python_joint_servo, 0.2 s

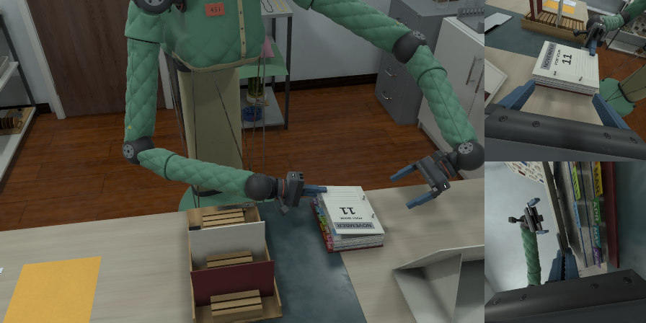R joints 16 20 -39 97 89 -34 25, 713 96 77, 34 93 -15, -4 -15 -99, 3. L joints 58 44 -71 66 129 -79 82, 856 283 127, -23 -81 -54, -96 27 0, 110. Torso joints 778. Base. Camera 1575 -504 1012, -74 28 -62, 38 92 -3
right.servo_j([0.274, 0.345, -0.681, 1.697, 1.550, -0.588, 0.430])
right.gripper.move(0.003)
left.servo_j([1.011, 0.760, -1.233, 1.157, 2.249, -1.374, 1.435])
left.gripper.move(0.110)
torso.move(0.778)
base.move(0.000, 0.000, 0.000)

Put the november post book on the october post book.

right.servo_j([0.275, 0.345, -0.682, 1.696, 1.548, -0.588, 0.433])
right.gripper.move(0.018)
